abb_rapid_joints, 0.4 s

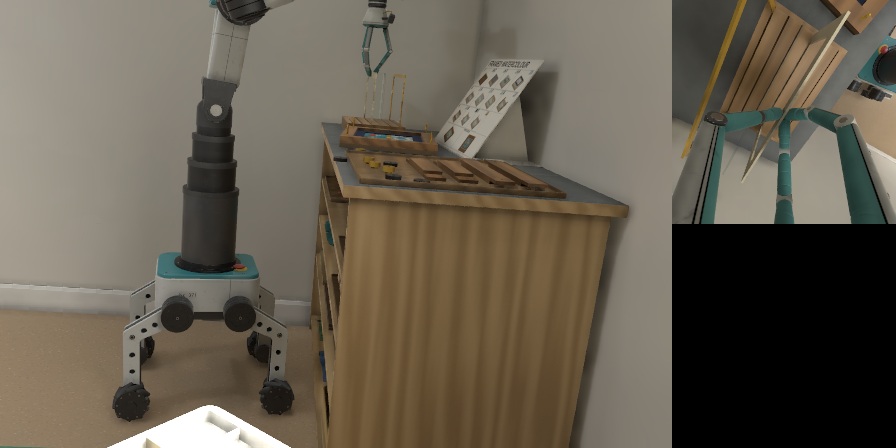R joints 120 -6 -106 65 -61 85 76, 515 211 993, 0 0 -100, -99 17 0, 1, tips 0 -8 199, 4 4 200, -6 4 199. Torso joints 271. Base. Camera -105 -1951 1016, 24 94 -23, 97 -22 8
MoveAbsJ [119.8,-6.1,-105.5,65.1,-61.4,84.6,76.4], vmax, fine, tool0;
g_MoveTo 1.1;
Set_thumb [0.0,-8.2,199.3];
Set_index [4.4,3.7,199.6];
Set_middle [-5.6,4.0,199.1];
Set_torso [270.7];
Set_base [0.0,0.0,0.0];

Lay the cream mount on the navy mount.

MoveAbsJ [121.2,-6.2,-105.4,64.4,-60.1,85.6,75.8], vmax, fine, tool0;
g_MoveTo 7.9;
Set_thumb [0.0,6.5,193.4];
Set_index [-10.6,-7.2,191.2];
Set_middle [9.1,-5.6,191.9];
Set_base [0.0,-0.1,0.0];
